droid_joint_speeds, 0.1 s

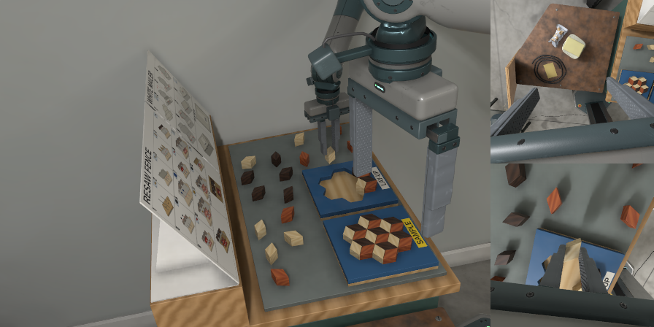R joints 56 93 -94 123 -112 57 -47, 325 -533 101, 0 -1 -100, -99 11 -1, 26. L joints 121 31 -102 82 -65 98 -130, 646 197 550, 0 0 -100, 0 -100 0, 128. Torso joints 926. Base. Camera 965 610 955, -26 -79 -56, -91 39 -13

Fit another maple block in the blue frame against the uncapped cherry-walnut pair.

[-0.13, -0.14, -0.02, 0.45, -0.43, 0.17, -0.04, 0.89, 0.00, 0.00, 0.00, 0.00, 0.00, 0.00, 0.00, 0.00, 0.000, 0.000, 0.000, 0.00]
